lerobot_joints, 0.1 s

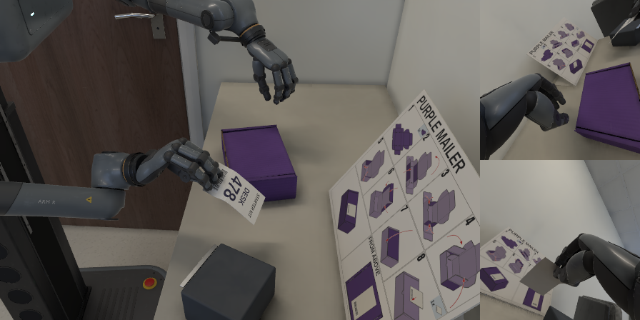R joints -29 16 -32 93 -127 -67 133, 407 -179 939, 86 -38 -34, 31 -14 94, 0, tips 17 40 123, 24 52 124, 6 52 124, -13 48 121. L joints 18 51 -39 112 51 -42 -1, 549 127 939, 11 -14 -98, -67 72 -18, 18, tips 17 -29 124, 25 -64 125, 6 -64 125, -14 -65 121. Torso joints 769. Base. Camera 445 -754 1394, 2 81 -59, 100 -4 -2
{"right_j1.pos": -28.6, "right_j2.pos": 15.9, "right_j3.pos": -31.8, "right_j4.pos": 93.5, "right_j5.pos": -126.7, "right_j6.pos": -67.4, "right_j7.pos": 132.7, "right_grip.pos": 0, "right_thumb_x.pos": 16.7, "right_thumb_y.pos": 39.7, "right_thumb_z.pos": 122.8, "right_index_x.pos": 24.0, "right_index_y.pos": 52.5, "right_index_z.pos": 123.9, "right_middle_x.pos": 5.6, "right_middle_y.pos": 52.5, "right_middle_z.pos": 124.3, "right_ring_x.pos": -12.7, "right_ring_y.pos": 48.3, "right_ring_z.pos": 120.8, "left_j1.pos": 17.5, "left_j2.pos": 51.0, "left_j3.pos": -39.2, "left_j4.pos": 112.3, "left_j5.pos": 51.2, "left_j6.pos": -42.2, "left_j7.pos": -1.1, "left_grip.pos": 19, "left_thumb_x.pos": 16.7, "left_thumb_y.pos": -29.3, "left_thumb_z.pos": 123.7, "left_index_x.pos": 25.1, "left_index_y.pos": -64.3, "left_index_z.pos": 124.5, "left_middle_x.pos": 5.6, "left_middle_y.pos": -63.7, "left_middle_z.pos": 124.9, "left_ring_x.pos": -14.2, "left_ring_y.pos": -64.7, "left_ring_z.pos": 120.9, "t1.pos": 769.5, "forward.pos": 0.0, "left.pos": 0.0, "turn_left.pos": 0.0}

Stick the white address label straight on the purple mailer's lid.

{"right_j1.pos": -24.7, "right_j2.pos": 13.9, "right_j3.pos": -35.0, "right_j4.pos": 90.6, "right_j5.pos": -129.1, "right_j6.pos": -64.8, "right_j7.pos": 132.7, "right_grip.pos": 0, "right_thumb_x.pos": 17.6, "right_thumb_y.pos": 47.3, "right_thumb_z.pos": 120.0, "right_index_x.pos": 24.0, "right_index_y.pos": 48.8, "right_index_z.pos": 122.8, "right_middle_x.pos": 5.6, "right_middle_y.pos": 49.1, "right_middle_z.pos": 122.5, "right_ring_x.pos": -13.0, "right_ring_y.pos": 48.8, "right_ring_z.pos": 120.6, "left_j1.pos": 17.6, "left_j2.pos": 51.0, "left_j3.pos": -39.2, "left_j4.pos": 112.3, "left_j5.pos": 51.3, "left_j6.pos": -42.1, "left_j7.pos": -1.1, "left_grip.pos": 19, "left_thumb_x.pos": 16.7, "left_thumb_y.pos": -29.5, "left_thumb_z.pos": 123.6, "left_index_x.pos": 25.0, "left_index_y.pos": -63.9, "left_index_z.pos": 124.6, "left_middle_x.pos": 5.6, "left_middle_y.pos": -63.4, "left_middle_z.pos": 124.4, "left_ring_x.pos": -14.3, "left_ring_y.pos": -64.8, "left_ring_z.pos": 120.9, "t1.pos": 769.4, "forward.pos": 0.0, "left.pos": 0.0, "turn_left.pos": 0.0}
